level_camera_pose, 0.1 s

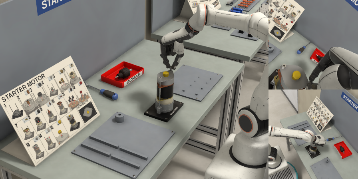R 167 895 1708, 0 100 0, -86 0 52, 0, tips 22 53 176, 23 79 178, 9 64 89, -14 61 80, -31 59 73. Base. Camera 1109, 0 51 86, 100 0 0
R542724677500600500414500552000t500500500i500500500m500500500r500500500l500500500 B500500500

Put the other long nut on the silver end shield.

R542725677t502511497i501490497l501500500
